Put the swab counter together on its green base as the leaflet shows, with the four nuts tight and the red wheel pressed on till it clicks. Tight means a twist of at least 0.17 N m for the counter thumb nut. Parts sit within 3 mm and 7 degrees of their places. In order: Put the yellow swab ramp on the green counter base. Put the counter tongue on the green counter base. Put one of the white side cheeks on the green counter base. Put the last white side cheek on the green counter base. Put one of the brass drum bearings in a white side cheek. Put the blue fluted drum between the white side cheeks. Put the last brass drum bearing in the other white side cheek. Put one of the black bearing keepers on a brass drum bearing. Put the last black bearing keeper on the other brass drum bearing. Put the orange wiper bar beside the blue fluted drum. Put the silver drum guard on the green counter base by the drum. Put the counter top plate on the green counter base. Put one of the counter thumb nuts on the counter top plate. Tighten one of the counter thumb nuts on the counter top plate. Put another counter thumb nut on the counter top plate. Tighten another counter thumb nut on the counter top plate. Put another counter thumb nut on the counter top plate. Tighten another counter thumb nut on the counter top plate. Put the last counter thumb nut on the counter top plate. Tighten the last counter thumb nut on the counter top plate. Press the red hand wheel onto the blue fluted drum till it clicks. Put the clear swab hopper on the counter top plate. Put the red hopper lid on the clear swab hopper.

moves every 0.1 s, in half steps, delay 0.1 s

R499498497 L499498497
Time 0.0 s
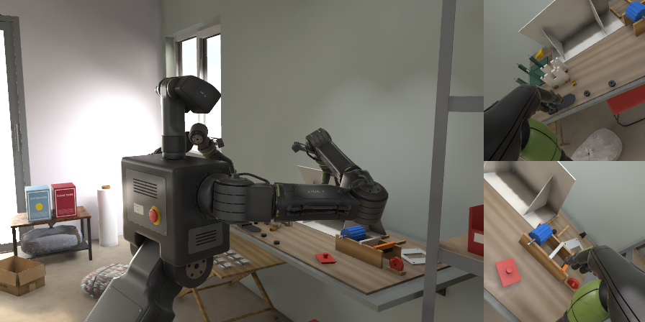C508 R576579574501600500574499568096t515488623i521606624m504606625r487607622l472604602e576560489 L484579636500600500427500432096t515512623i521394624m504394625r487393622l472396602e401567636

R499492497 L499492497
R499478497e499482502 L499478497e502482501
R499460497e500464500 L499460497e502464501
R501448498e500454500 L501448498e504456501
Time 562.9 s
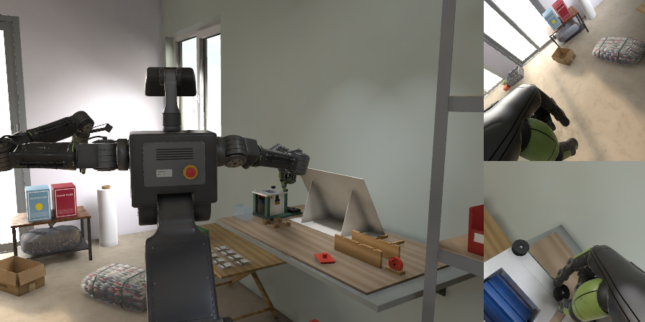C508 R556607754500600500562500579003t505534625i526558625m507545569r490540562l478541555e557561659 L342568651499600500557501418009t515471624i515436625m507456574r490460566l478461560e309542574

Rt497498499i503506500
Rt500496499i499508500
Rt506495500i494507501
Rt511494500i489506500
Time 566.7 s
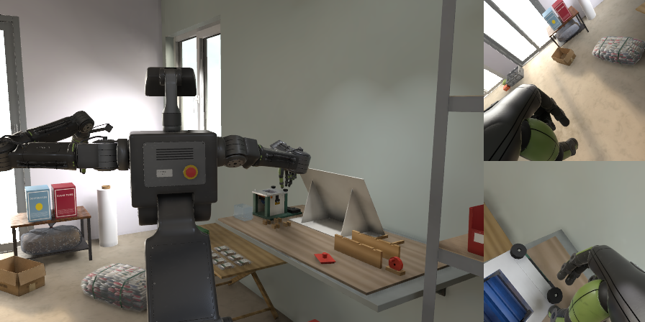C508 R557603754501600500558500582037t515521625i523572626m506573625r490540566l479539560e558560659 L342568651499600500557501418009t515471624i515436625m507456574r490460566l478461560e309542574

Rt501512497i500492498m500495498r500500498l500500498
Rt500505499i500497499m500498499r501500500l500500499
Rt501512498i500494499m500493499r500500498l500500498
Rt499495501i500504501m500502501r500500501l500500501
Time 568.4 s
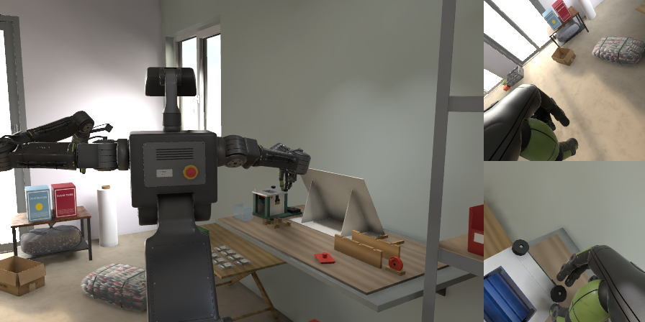C508 R557606754501600500558500582032t515523624i523570625m506570625r490540566l479539559e558561659 L342568651499600500557501418009t515471624i515436625m507456574r490460566l478461560e309542574

R499504497
Rt500504500i500495500m500496500
Rt500503500i500495500m500496500
Rt500503500i500495500m500501500
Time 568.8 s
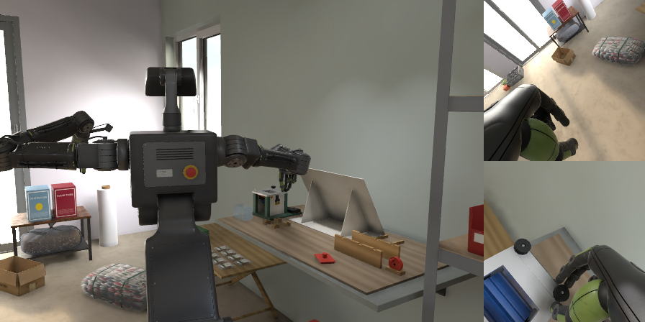C508 R556607754500600500558500582025t515527624i523566625m506567625r490540566l479539559e558561658 L342568651499600500557501418009t515471624i515436625m507456574r490460566l478461560e309542574

Ri500495500
R499498497t500503501i500500499
Rt500503500i500500499
Rt500504500
Rt500504499i500497500m500498500
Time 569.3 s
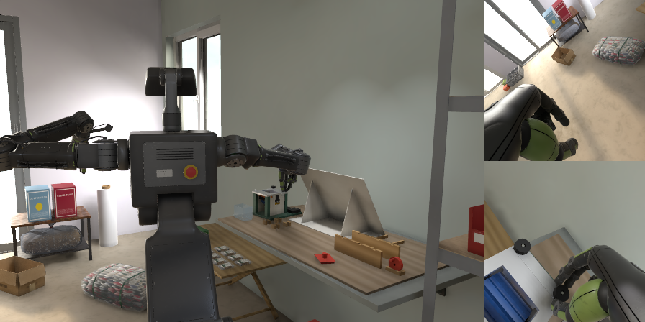C508 R556607754500600500558500582021t515530625i524564625m506568625r490540566l479539559e558561658 L342568651499600500557501418009t515471624i515436625m507456574r490460566l478461560e309542574

Rt501511497i499493499m500495499r500500498l500500498
Rt501512496i499492498m500494498r500500497l501500497
Rt501514495i498492497m500494497
Rt502516494i498491497m500493497r500500497l501501497
Rt502519493i498490496m500492497r500500497
Rl500500498
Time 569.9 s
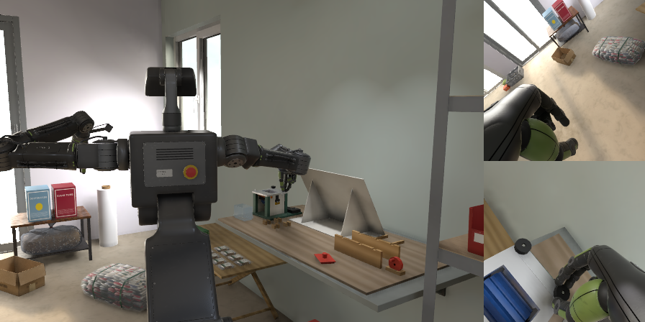C508 R556607754500600500558500582017t515532624i524562625m506566624r490540563l479540556e558561658 L342568651499600500557501418009t515471624i515436625m507456574r490460566l478461560e309542574

Rt502520493m500491497r500500497l500500498
Ri498490497l500500498
R501496498t502521493r500501497l500501498
R501496498500504500500l500501498
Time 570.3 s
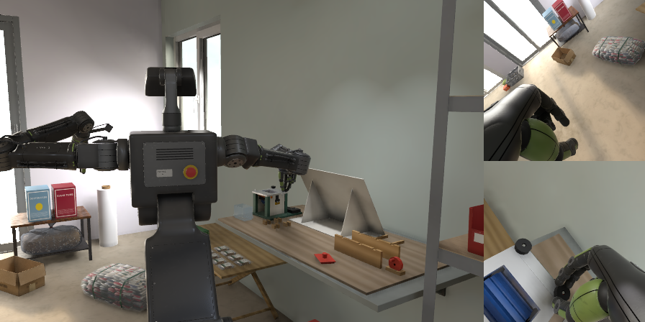C508 R556607754500600500558500582016t515533624i524561625m506566624r490540559l479540553e558561658 L342568651499600500557501418009t515471624i515436625m507456574r490460566l478461560e309542574

R503496497500514500500t502522492i498489496
R503496497500524500500m499490496r499501499
R504498495500526500500t503525490i498487495m499489496l500501499
R506498494500526500500t503526489i498486495m499488495
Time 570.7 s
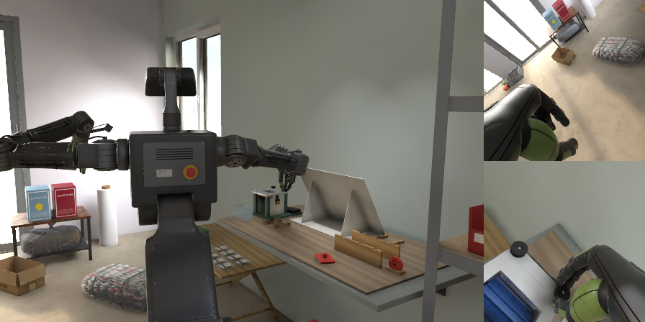C508 R556607754499600501567500575016t515533624i523561625m506566625r490541557l478541552e557562660 L342568651499600500557501418009t515471624i515436625m507456574r490460566l478461560e309542574

R509496493498526499500m500487495r500501499
R509496493498520499500
R509496493498512499500
hold
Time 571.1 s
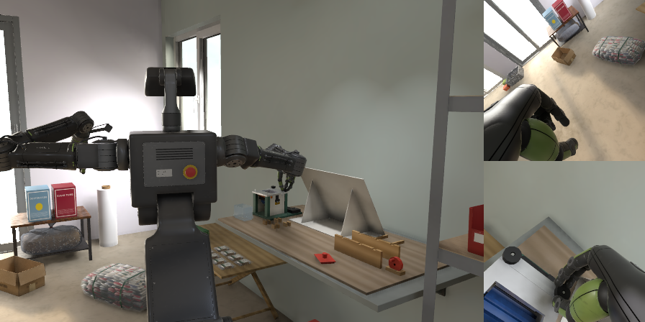C508 R556607754499600501577500564014t515534624i524560625m506566625r490542556l478542551e555563662 L342568651499600500557501418009t515471624i515436625m507456574r490460566l478461560e309542574

hold
R508498490501508498500
R510498491501516498500
R510498491498520499500
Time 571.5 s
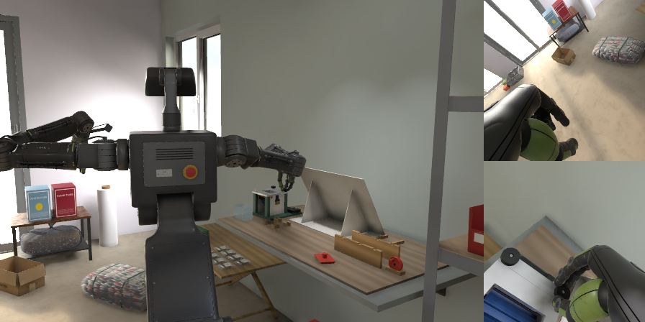C508 R556607754499600501579500561014t515534623i524560625m506567625r490542556l478542551e554563663 L342568651499600500557501418009t515471624i515436625m507456574r490460566l478461560e309542573

R510498491498520499500
R510498489498514499500
hold
hold
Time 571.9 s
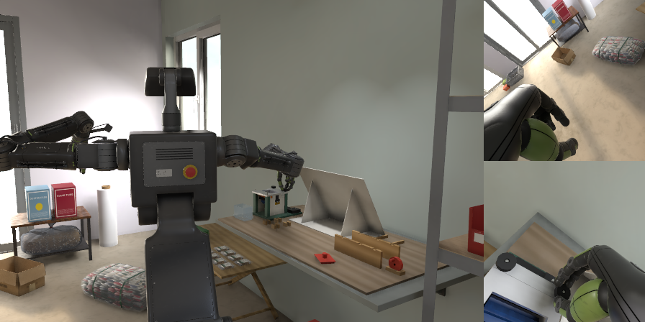C508 R556607754499600501585500553014t514534623i524560625m506567625r490542556l478542551e552564665 L342568651499600500557501418009t515471624i515436625m507456574r490460566l478461560e309542573

R510498489498512499500
R510498489496520499500
R510498489496522499500
R510498489498520499500
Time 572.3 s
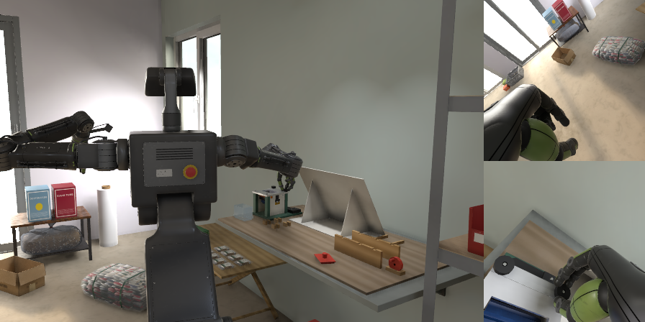C508 R556607754499600501589500546014t513534623i524560625m506567625r490542556l478542551e551565666 L342568651499600500557501418009t515471624i515436625m507456574r490460566l478461560e309542573

R511498487499514497500t507524490m499485494r500501499
hold
R511498487498504499500
hold
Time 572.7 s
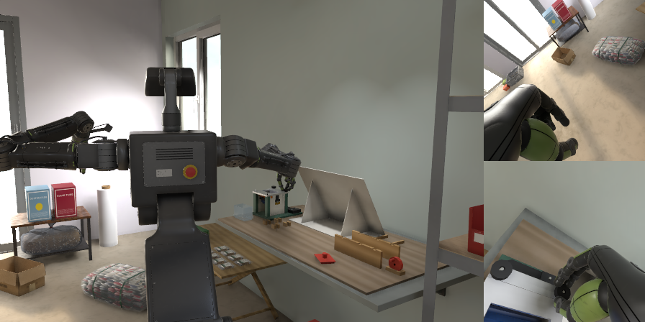C508 R556607754500600501591500541014t513534623i524559625m506567625r490543556l478542551e550565668 L342568651499600500557501418009t515471624i515436625m507456574r490460566l478461560e309542573

hold
R509498488498508499500
R509498488498516499500
R509498488496522499500
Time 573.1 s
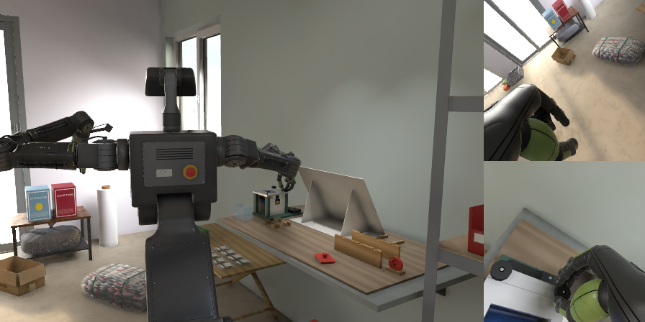C508 R557607754499600501592500538014t514534623i524559625m506567625r490543556l478542551e549565668 L342568651499600500557501418009t515471624i515436625m507456574r490460566l478461560e309542573

R509498488496522499500t507525490
R509498488498516499500
R509498488498510499500
hold
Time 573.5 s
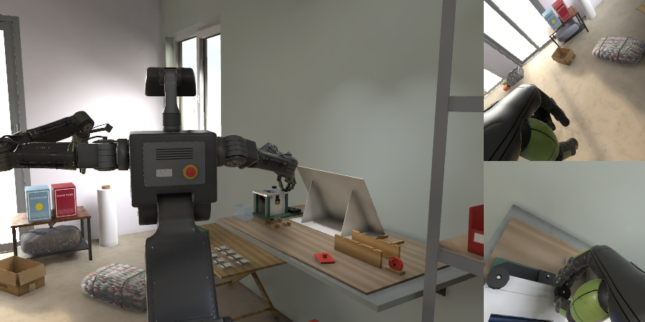C508 R557607754499600501596500528014t514534623i524559624m506568625r490543556l478542551e547566670 L342568651499600500557501418009t515471624i515436625m507456574r490460566l478461560e309542573

hold
R501496496500500500500
Rt508525489m499484493
hold
R502498494
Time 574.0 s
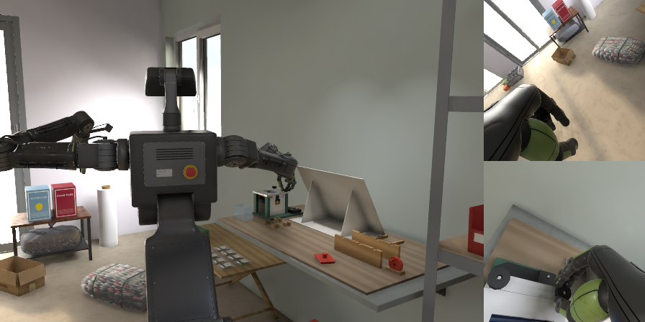C508 R557607754499600501596500528014t514534623i524559624m506567625r490543556l478542551e546566671 L342568651499600500556501417009t515471624i515436625m507456574r490460566l478461560e309542573

hold
Rt498517493i498491496m499484493
Rt494510496i498492497m500487496
R495496490t494508496
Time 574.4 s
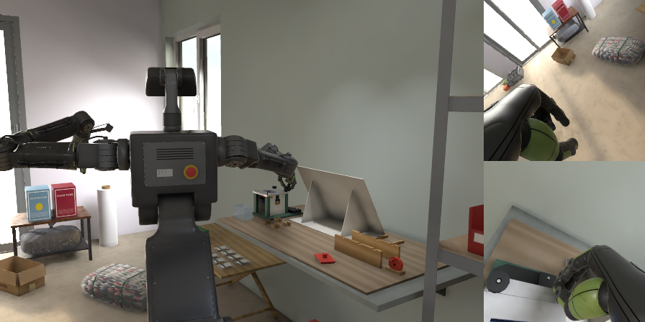C508 R558607755499600501596500528000t525550617i523556623m506564624r490543556l478542551e546566671 L342568651499600500556501417009t515471624i515436625m507456574r490460566l478461560e309542574

Rt495507496m500488496
Rt494500498i499498499m499491496r500499502l501499501
Rt492484503i501509502m499500499r500498506l501498505
Rt491470505i501519503m500507500r500497507
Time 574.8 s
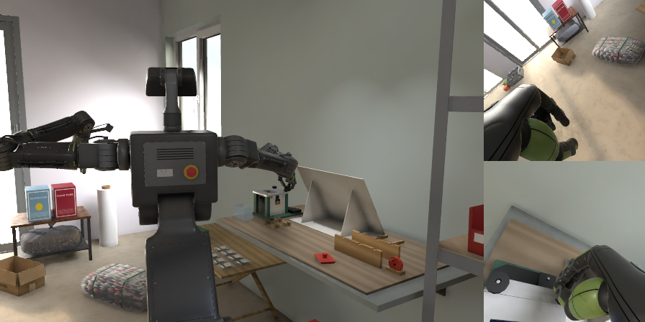C508 R558607755499600501596500527000t524550617i522556624m506564625r490542557l478542551e546566671 L342568651499600500556501417009t515471624i515436625m507456574r490460566l478461560e309542573

Rt490468506i501519503m500509501r500499507l501498507
Rt489470505i501512502m501508501l500499504
Rt496487502i500503500m500504500r500500503l500499503
Rt500498501m500501500r500500502
